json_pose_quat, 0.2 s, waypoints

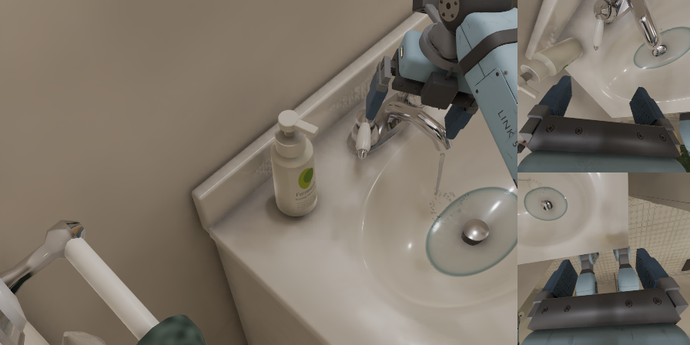R 507 -64 1068, 0 0 -100, 0 -100 0, 94. L 675 242 1011, 16 30 -94, -73 -61 -31, 94. Camera 327 716 1740, 48 -32 -82, -67 -73 -11
{"right": {"position": [0.507, -0.064, 1.068], "rotation": [0.000, 1.000, 0.000, 0.000], "gripper": 0.094}, "left": {"position": [0.675, 0.242, 1.011], "rotation": [0.170, -0.897, 0.408, -0.011], "gripper": 0.094}}

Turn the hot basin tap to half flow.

{"done": true}
